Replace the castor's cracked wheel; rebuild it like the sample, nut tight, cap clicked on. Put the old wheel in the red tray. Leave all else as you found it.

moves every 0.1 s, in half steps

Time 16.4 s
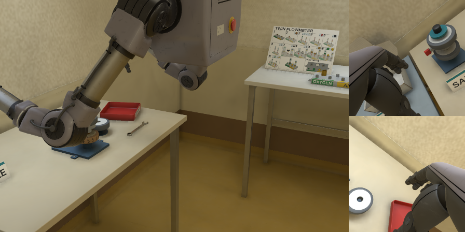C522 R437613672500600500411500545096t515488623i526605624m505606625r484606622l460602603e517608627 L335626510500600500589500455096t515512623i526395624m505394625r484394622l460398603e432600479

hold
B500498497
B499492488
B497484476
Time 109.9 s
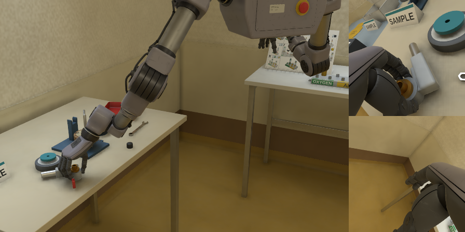C522 R611603727500600500466500594096t515488623i526605624m505606625r484606622l460602603e638598639 L412678560500600500591500541035t514478624i523428625m505427625r487429622l468433610e481583521

L500504500
Lt505463486i498522494m500513496
hold
Lt505465487i498521494m500512496
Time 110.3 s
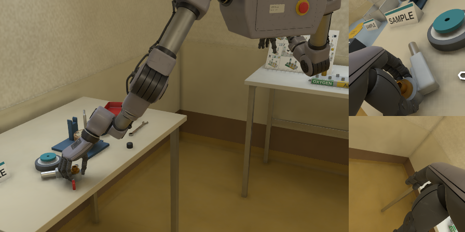C522 R611603727500600500466500594096t515488623i526605624m505606625r484606622l460602603e638598639 L412678560500600500591500541035t514478624i523428625m505427625r487429622l468433610e482584521

Lt502482496i499510498m500506499r500503499
Lt499500500i500500499m500500501r500499500
Lt499500500i500499500m500499500l500499500
Lt499500500r500499500
Lt500500499i500499500m500499499r500499500l500498500
Lt500501500i500499500m500498500r500498500l499498500
Lt500505500i500495500m500495500r499494500l499494500
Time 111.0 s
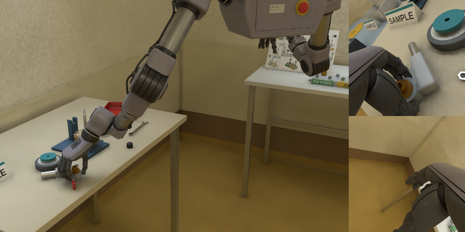C522 R611603727500600500466500594096t515488623i526605624m505606625r484606622l460602603e638598639 L412678560500600500591500541041t514481624i523425625m505424625r487427622l467431610e482584521

Lt501510500i501492500m500492500r499492500l498488500
Lt501510500i501490500m500490500r499490500l497486500
Lt501510500i501489500m500490500r499490500l497486500
Lt500509500i501489500m500489500r499489500l498490499
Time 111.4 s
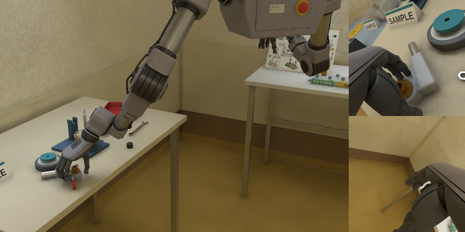C522 R611603727500600500466500594096t515488623i526605624m505606625r484606622l460602603e638598639 L412678560500600500591500541065t515492624i524413625m505412626r486415622l464414610e482584521

Lt500510500i501489500m500489500r499489500l498492498
Lt500511500i501489500m500489500r499489500l498491497
Lt500511500i501491500m500489500r499489500l498491496
Lt501511499i501492499m500489499r499489500l498491496
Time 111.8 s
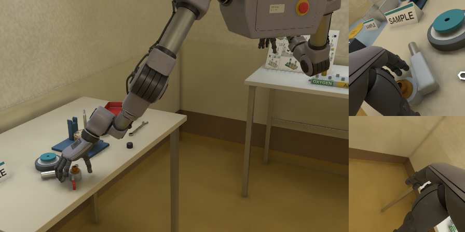C522 R611603727500600500466500594096t515488623i526605624m505606625r484606622l460602603e638598639 L412678560500600500591500541093t514506624i525399625m505398626r485400622l461403606e482584521

Lt501510497i501490496m500489497r499489498l498493496
Lt500511495i501489494m500489495r499489496l499494496
Lt500512494i501488493m500489494r499490495l498491494
Lr499492495l498489493
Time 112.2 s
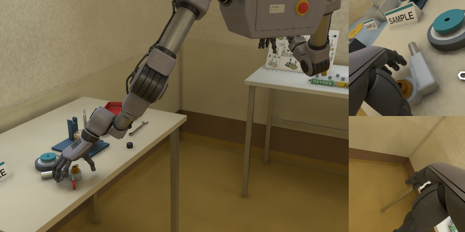C522 R611603727500600500466500594096t515488623i526605624m505606625r484606622l460602603e638598639 L412678560500600500591500541096t515520619i527386619m505384620r483387618l460395601e482584521

Li500496498m500497498
hold
Li500501501r500499500
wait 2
L500498500
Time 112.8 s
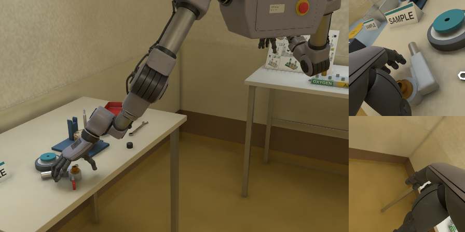C522 R611603727500600500466500594096t515488623i526605624m505606625r484606622l460602603e638598639 L412678560500600500591500541096t515522618i527385619m505383619r483384616l458389597e482584521

L500494500
L500486500
L500476500
L499464499
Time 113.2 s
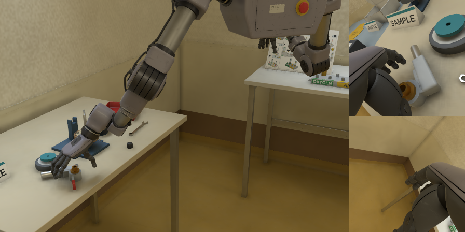C522 R611603727500600500466500594096t515488623i526605624m505606625r484606622l460602603e638598639 L412676560500600500591500541096t515522618i527385619m505383619r483384616l458389597e480582519

L499454499
L499446510503500500500
L501444528506500503500
L500446555511498505500
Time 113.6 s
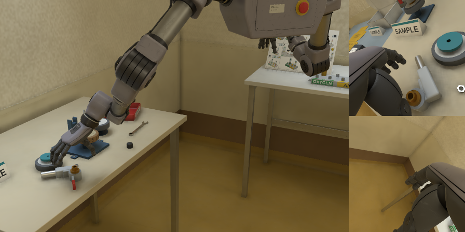C522 R611603727500600500466500594096t515488623i526605624m505606625r484606622l460602603e639598639 L412665563499600502591500542096t515522618i527385619m505383619r483384616l458389597e474572514

L500450581520498508500
L499456602527496512500
L498464612531496513500
L500476616533496515500
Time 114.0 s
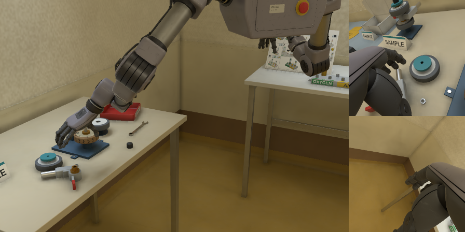C522 R611603727500600500466500594096t515488623i526605624m505606625r484606622l460602603e638598639 L411655586490597522590500544096t515522618i527385619m505383619r483384616l458389597e473575518

L500482619531496516500
L501490617530496515500
L499498610524498512500
L499506591516498510500
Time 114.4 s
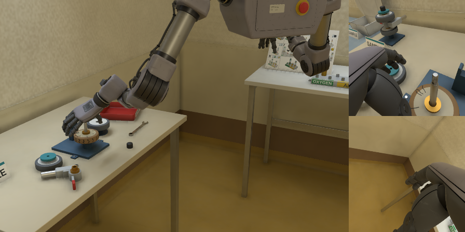C522 R611603727500600500466500594096t515488623i526605624m505606625r484606622l460602603e638599639 L410653610480590540589500546096t515522618i527385619m505383619r483384616l458389597e482590531

L499514571
L499526544
L499536518
L500544503
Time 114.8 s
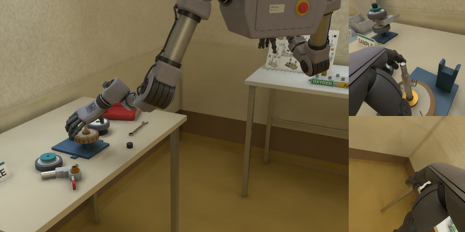C522 R611603727500600500466500594096t515488623i526605624m505606625r484606622l460602603e638598639 L410658618478589541589500546096t515522618i527385619m505383619r483384616l458389597e487597543

L501546499
L500540500
L500532500
L500520500
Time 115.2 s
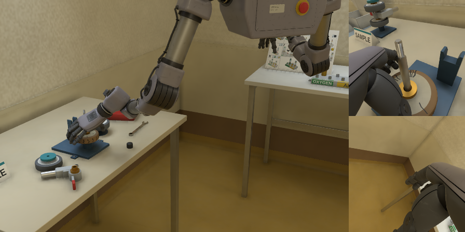C522 R611603727500600500466500594096t515488623i526605624m505606625r484606622l460602603e638598639 L410666618478589541589500546096t515522618i527385619m505383619r483384616l458389597e489599547

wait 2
Lr500501500
Lt500496502i500504503m500504503r500504503l501504503
Lt500493504i499507505m500507505r501508505l502507505
Lt500490506i499510506m500510506r501510505l502509506
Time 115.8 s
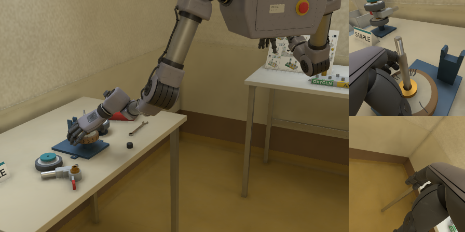C522 R611603727500600500466500594096t515488623i526605624m505606625r484606622l460602603e638598639 L410667618478589541589500546096t515519619i527388621m505386622r483387618l459392599e490599548

Li499511505m500511504r501511503l502509505
Lt500498501m500512502r501511501l502508505
Lt500498501i500505501m500505500r501506500l501503502
Lt500495502i500499500m500505500r500504500l501503502
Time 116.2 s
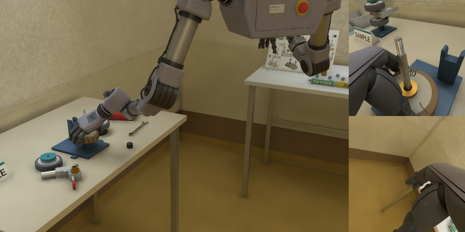C522 R611603727500600500466500594096t515488623i526605624m505606625r484606622l460602603e638598639 L410667618478589541589500547096t515514622i526398625m505399625r484400621l461402605e490599548

Ll500499500
Lt500492502i500505501m500502500r500503500l500501501
Lt500483504i499512503m500506501l501503501
Lt500471504i499517503m500510500
Lt500470504
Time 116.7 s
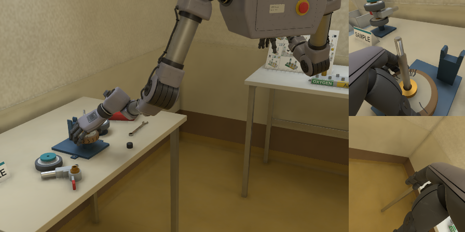C522 R611603727500600500466500594096t515488623i526605624m505606625r484606622l460602603e638598639 L410667618478589541589500546095t515509624i525399626m505399625r485404621l462406607e490599548

L500496497t501469504i499518502m500513500r500502500l500501501
L500486497i499518502r500503500l500502501
L500470500i499518502m500514500
L497452500r500505501
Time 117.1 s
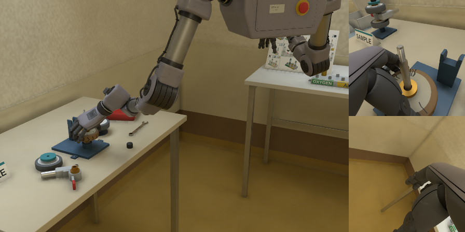C522 R611603727500600500466500594096t515488623i526605624m505606625r484606622l460602603e638599639 L411663618478589541588500547095t514509624i525400625m505399625r485404621l462407608e489599546

L499440499
L500432500
L500428500
L500426500
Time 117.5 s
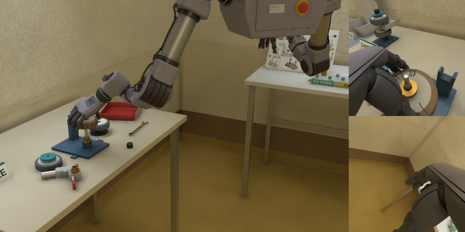C522 R611603727500600500466500594096t515488623i526605624m505606625r484606622l460602603e639598639 L410649618478589541588500547095t515510624i525400625m505400625r485405622l462408608e485595540

L500428500
L500428500
L500434503
L502444507501502499500
